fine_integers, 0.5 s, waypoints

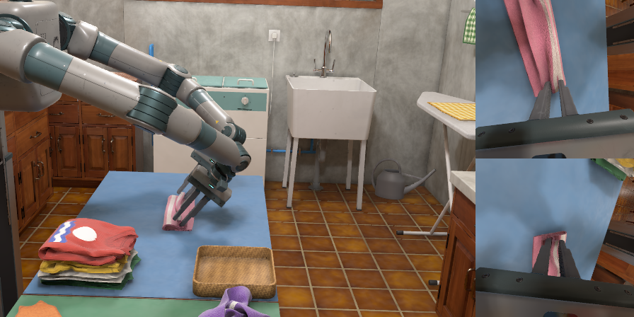R 521 -94 812, -62 5 -79, -79 2 62, 17. L 508 123 812, -62 -6 -78, -79 2 62, 18. Base. Camera 688 -1603 1476, 0 96 -30, 100 1 3
52142,-9401,81207,18149,-18869,-6779,1730,50781,12276,81203,18128,-18172,-5636,1755,0,0,0

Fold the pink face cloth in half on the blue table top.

52590,-9527,81302,18082,-18857,-6700,655,51315,12284,81235,18143,-18205,-5582,440,1,-3,-1
